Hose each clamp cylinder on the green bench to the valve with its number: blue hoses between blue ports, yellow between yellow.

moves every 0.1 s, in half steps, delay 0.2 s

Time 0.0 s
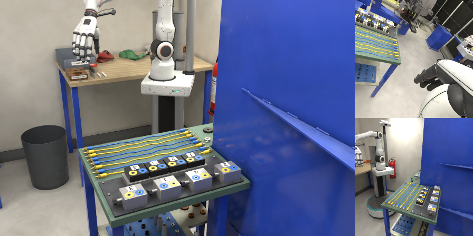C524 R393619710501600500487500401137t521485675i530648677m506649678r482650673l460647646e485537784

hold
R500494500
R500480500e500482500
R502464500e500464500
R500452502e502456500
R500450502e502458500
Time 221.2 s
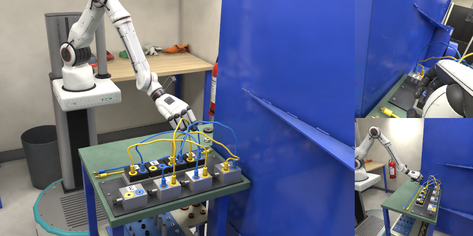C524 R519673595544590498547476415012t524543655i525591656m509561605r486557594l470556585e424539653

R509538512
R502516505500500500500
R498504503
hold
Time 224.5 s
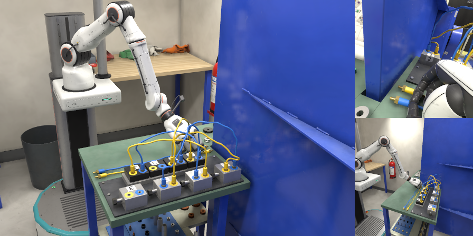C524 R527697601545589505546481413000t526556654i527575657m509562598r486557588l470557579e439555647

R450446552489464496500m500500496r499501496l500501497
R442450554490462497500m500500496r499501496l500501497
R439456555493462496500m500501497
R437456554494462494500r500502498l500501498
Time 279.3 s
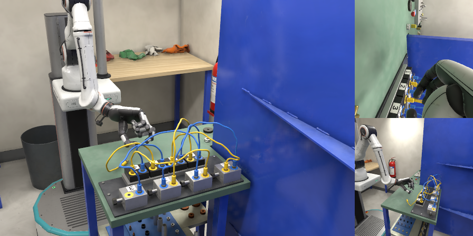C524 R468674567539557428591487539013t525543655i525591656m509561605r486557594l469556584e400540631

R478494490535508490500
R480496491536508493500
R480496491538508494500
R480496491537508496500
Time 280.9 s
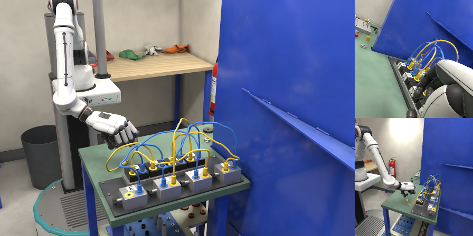C524 R452675563532594507592470477013t525543655i525591656m509561605r486557594l469556584e389543624

R483506493530518512500
R482510492527518513500
R478524490524516514500
R475538491523512513500
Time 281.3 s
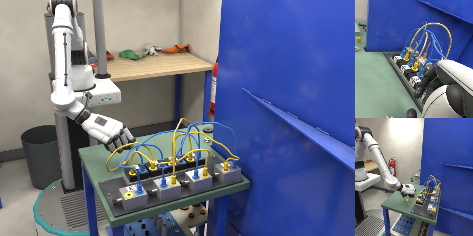C524 R449676562526593526590486459013t525543655i525591656m509561605r486557594l469556584e389545622

R482546495514506508500
R491546500
R496528503
hold
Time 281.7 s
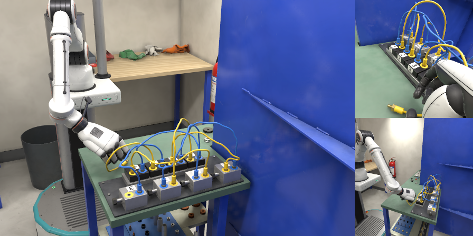C524 R444685561522590537587499451013t525543655i525591656m509561605r486557594l469556584e388551617

hold
R499498502
R501502503t499502500i500497500
R507520508500502500500t500504500i501495500
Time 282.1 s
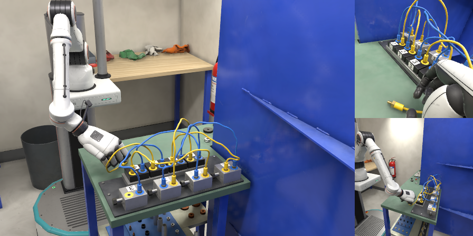C524 R444687561522590537587498451013t525543655i525591656m509561605r486557594l469556584e389553615

R513538517501502498500t500504500
R513544517t500503500i500495500
R508536511t500502500i500495500
R503524504500502500500t500502500i500495500
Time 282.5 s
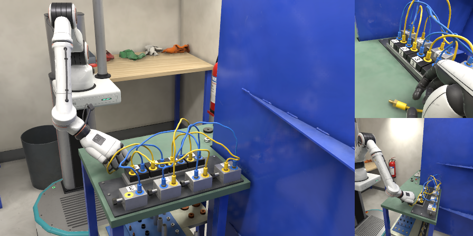C524 R446693563523590537587498450007t525546655i525587657m509561605r486557594l469556584e390555613

R499516502t500503500i501494500
Rt500504500i501494500
R499502502t500504500i501494500
R499500502t500504500i501494500
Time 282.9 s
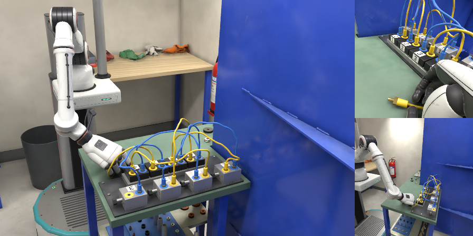C524 R447698563523590537586499450001t525549655i526581657m509561605r486557594l469556584e391559611

Rt500504500i501494499
Rt499504500i500494499
Rt499504500i500494498
Rt499505499i500498499
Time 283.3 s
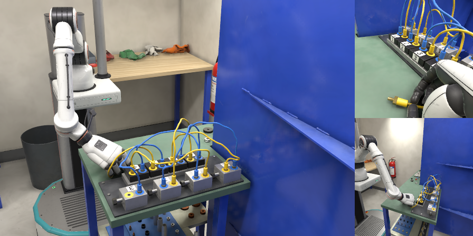C524 R447698563523590537586498450000t525553655i527575658m509561605r486557594l469556584e391559611

Rt501509495i502490494m500500498r500500498l501500499
Rt502519490i504481488m500500496r500500496l501501496
Rt503525485i506475482m500500495r500500496
Rm500500495r500500496l501501496
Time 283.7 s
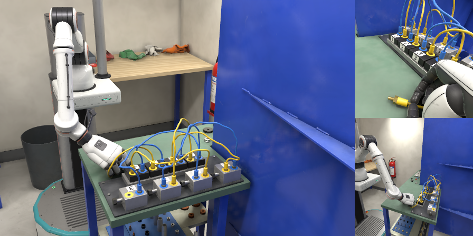C524 R447698563523590537586499450000t525555655i526574657m509561604r486557593l470556584e391559611

Rm500500495r500500496l501501497
Rt502522487i505478484m500500496r500500496l501501497
Rt502521488i505478485m500500496r500501496l500501497
Rt502522488m500500496r500501496l500500497
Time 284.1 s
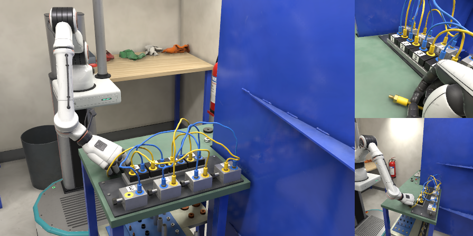C524 R447698563523590537586498450000t525555654i527574657m509562598r486557587l470557578e391559611

Rt502522487m500500496r500501496l500501497
Ri505478484m500500496r499501496l500501497
Rm500501497r499501497
R496474503493494496500t502518490i504481487m500501497r499501497l500501498
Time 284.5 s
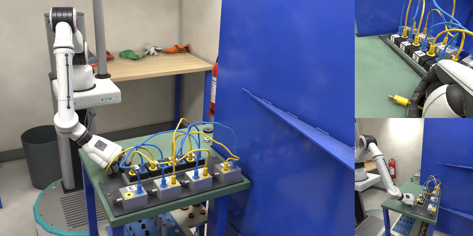C524 R447698563523590537586498450000t525555655i527574657m509562593r486558582l470559574e391559611

R492436502484488491500t501514493i503485491m500501497r500502497l500501497
R483414497476484489500t501513493i503486491m500501497r500502498l500501498
R476420493472480489500m500502499r500502499
R469434490472480489500t501516492i503484490m500501500l500499501
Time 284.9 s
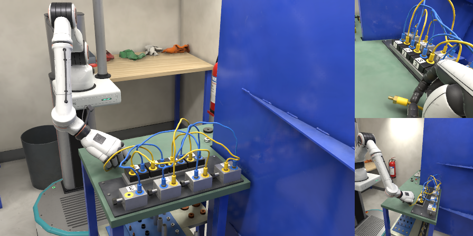C524 R446693563524591533588493454000t526555655i527574658m509563589r486559579l469560572e389555614

R462440486471480490500t502518490i504481487r499501501
R459446484471480490500t502521489i505479486m500500501
R458448481470480492500t502523487i504477484
R457452478469482494500t503525485i506475482l501500500
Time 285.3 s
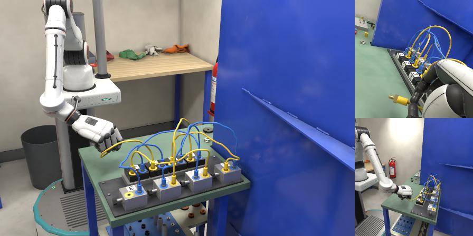C524 R439676559528595513593476473000t526555655i527574658m509564588r486561579l468559572e384546621

R455454477467484493500i506475482
R457458474469484494500
R459460470468484496500
R461462467467484497500
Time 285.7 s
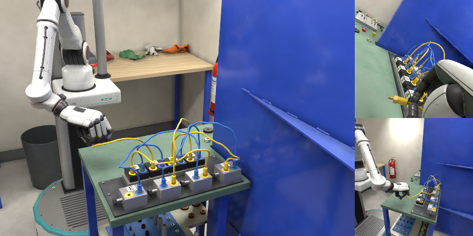C524 R430666553533594493594467492000t526555655i526574657m509564589r485561579l468559572e378541625

R464464466467484497500
R465466460466486499500
R469470457465488501500
R475474454465488501500
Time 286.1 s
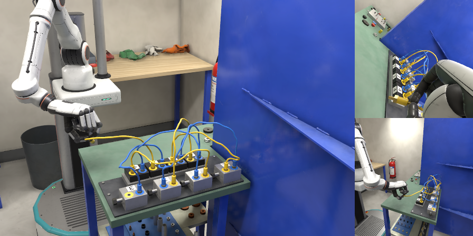C524 R423659546536590476593465509000t526555654i526574657m509564589r485561579l468559572e374540627

R479476451465486501500
R484480447465488501500
R492486445465488501500
R505492443464488503500
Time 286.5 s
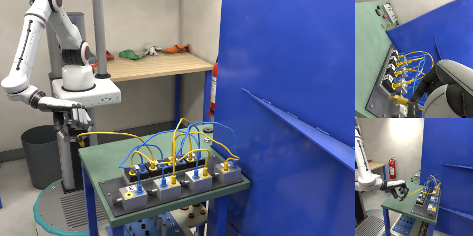C524 R417653534539581457592471528000t526555654i526574657m509564589r485561579l468559572e372541626

R515500442464488503500
R527506444464488503500
R538512448464488503500
R554516450464488503500
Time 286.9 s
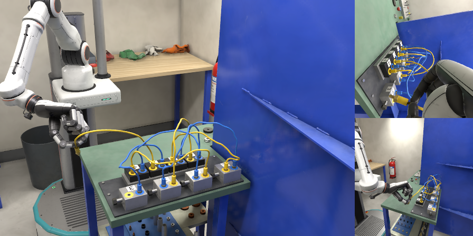C524 R419651519544566439588483544000t526556654i526574657m509564589r485561579l468559572e371545621

R568520453467488502500
R584524458474490501500
R596524464484496500500
R604524471492500498500
